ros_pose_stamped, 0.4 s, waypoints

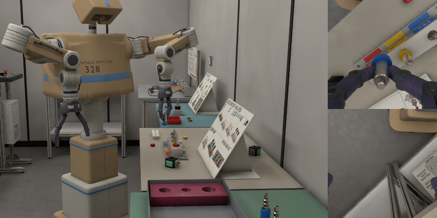R 298 -304 1017, 1 0 -100, 0 100 0, 126, tips 0 -74 146, 0 74 147. L 327 189 1030, 1 0 -100, -25 97 0, 11, tips 0 13 145, 0 -14 146. Base. Camera 1664 -1132 1426, -70 69 -19, 70 71 1
right_pose: {position: {x: 0.2980, y: -0.3044, z: 1.0170}, orientation: {x: 0.000, y: 1.000, z: 0.000, w: 0.003}}
right_gripper: {position: 0.1261}
right_thumb: {thumb_x: 0.0000, thumb_y: -0.0744, thumb_z: 0.1461}
right_index: {index_x: 0.0000, index_y: 0.0737, index_z: 0.1467}
left_pose: {position: {x: 0.3269, y: 0.1890, z: 1.0299}, orientation: {x: -0.125, y: 0.992, z: 0.001, w: 0.005}}
left_gripper: {position: 0.0109}
left_thumb: {thumb_x: 0.0000, thumb_y: 0.0131, thumb_z: 0.1453}
left_index: {index_x: 0.0000, index_y: -0.0144, index_z: 0.1459}
base: {forward: 0.0000, left: 0.0000, turn_left: 0.000}

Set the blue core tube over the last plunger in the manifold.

right_pose: {position: {x: 0.2979, y: -0.3033, z: 1.0173}, orientation: {x: 0.000, y: 1.000, z: -0.001, w: 0.003}}
left_pose: {position: {x: 0.2833, y: 0.2823, z: 1.0220}, orientation: {x: -0.477, y: 0.879, z: 0.001, w: -0.001}}
left_gripper: {position: 0.0002}
left_thumb: {thumb_x: 0.0000, thumb_y: -0.0072, thumb_z: 0.1357}
left_index: {index_x: 0.0000, index_y: 0.0155, index_z: 0.1296}
